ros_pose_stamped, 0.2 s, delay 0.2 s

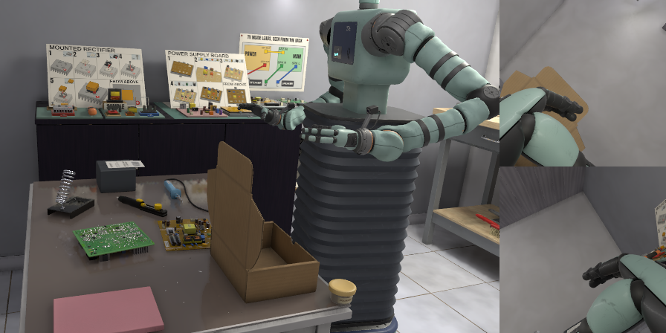R 324 -189 233, 56 83 -2, 78 -52 35, 81, tips 13 -10 103, 18 89 104, 3 90 105. L 323 442 300, 82 -56 6, -56 -83 -2, 81, tips 13 10 103, 18 -89 104, 3 -89 105. Base. Camera 722 1509 513, -22 -94 -27, -97 21 7
right_pose: {position: {x: 0.3239, y: -0.1892, z: 0.2326}, orientation: {x: -0.561, y: -0.440, z: -0.668, w: 0.213}}
right_gripper: {position: 0.0806}
right_thumb: {thumb_x: 0.0126, thumb_y: -0.0103, thumb_z: 0.1033}
right_index: {index_x: 0.0178, index_y: 0.0890, index_z: 0.1043}
right_middle: {middle_x: 0.0034, middle_y: 0.0896, middle_z: 0.1053}
left_pose: {position: {x: 0.3227, y: 0.4425, z: 0.2998}, orientation: {x: 0.653, y: -0.210, z: 0.697, w: 0.207}}
left_gripper: {position: 0.0806}
left_thumb: {thumb_x: 0.0127, thumb_y: 0.0102, thumb_z: 0.1033}
left_index: {index_x: 0.0178, index_y: -0.0890, index_z: 0.1043}
left_middle: {middle_x: 0.0034, middle_y: -0.0894, middle_z: 0.1053}
base: {forward: 0.0000, left: 0.0000, turn_left: 0.000}

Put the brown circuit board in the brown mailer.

right_pose: {position: {x: 0.3285, y: -0.1896, z: 0.2250}, orientation: {x: -0.575, y: -0.454, z: -0.648, w: 0.210}}
right_gripper: {position: 0.0691}
right_thumb: {thumb_x: 0.0126, thumb_y: 0.0007, thumb_z: 0.1043}
right_index: {index_x: 0.0178, index_y: 0.0780, index_z: 0.1053}
right_middle: {middle_x: 0.0034, middle_y: 0.0776, middle_z: 0.1053}
left_pose: {position: {x: 0.3224, y: 0.4421, z: 0.2996}, orientation: {x: 0.653, y: -0.210, z: 0.697, w: 0.207}}
